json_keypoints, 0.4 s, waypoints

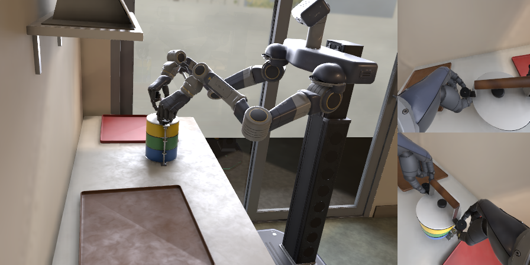R 616 -167 196, -10 24 -97, 94 35 -1, 15, tips 13 26 124, 16 67 125, 7 44 66, -10 40 58, -22 40 52. L 621 0 197, 8 -25 -97, -93 -36 1, 15, tips 16 -26 124, 15 -68 125, 6 -44 67, -9 -39 59, -22 -40 54. Base. Camera 888 1340 706, -27 -89 -37, -96 26 9
{"right": {"points": [627.5, -195.7, 311.7, 599.4, -173.5, 195.8, 632.0, -161.4, 195.5], "thumb": [13.2, 25.7, 123.9], "index": [15.7, 67.2, 125.4], "middle": [6.8, 43.9, 66.1], "ring": [-9.7, 40.3, 57.8], "little": [-21.9, 39.7, 52.4]}, "left": {"points": [611.0, 29.5, 312.5, 604.9, -6.3, 196.8, 637.3, 6.0, 196.5], "thumb": [15.8, -26.3, 124.1], "index": [14.7, -67.6, 125.0], "middle": [6.4, -44.1, 66.7], "ring": [-9.4, -39.5, 59.0], "little": [-21.6, -39.5, 53.5]}, "base": [0.0, 0.0, 0.000]}

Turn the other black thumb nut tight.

{"right": {"points": [634.4, -192.6, 312.6, 607.9, -172.6, 196.9, 624.2, -161.1, 196.9], "thumb": [15.6, 34.8, 122.1], "index": [16.2, 57.7, 123.0], "middle": [6.3, 43.5, 71.1], "ring": [-9.6, 40.6, 63.6], "little": [-21.2, 39.4, 57.1]}, "left": {"points": [602.9, 24.7, 313.8, 608.3, -9.1, 197.7, 633.0, 8.6, 197.7], "thumb": [15.0, -29.1, 124.1], "index": [14.7, -63.6, 125.0], "middle": [6.4, -43.2, 74.6], "ring": [-10.4, -40.5, 65.9], "little": [-20.6, -38.6, 59.4]}, "base": [-0.1, 0.0, 0.000]}
